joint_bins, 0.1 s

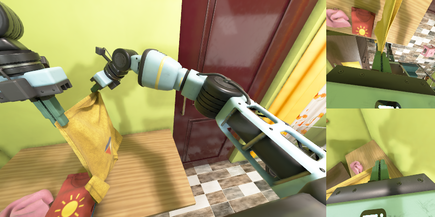R joints 107 -1 -81 56 102 -49 -10, 581 174 452, 34 75 -57, 91 -41 1, 3. L joints 125 44 -85 104 123 -104 66, 358 192 458, -7 -10 -99, -1 -99 10, 3. Torso joints 520. Base. Head -12 33. Camera 95 -19 634, 82 -17 -55, -21 -98 0

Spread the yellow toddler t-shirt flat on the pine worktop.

126 128 127 129 126 132 130 0 126 131 128 131 126 130 128 0 128 128 128 128 128 128
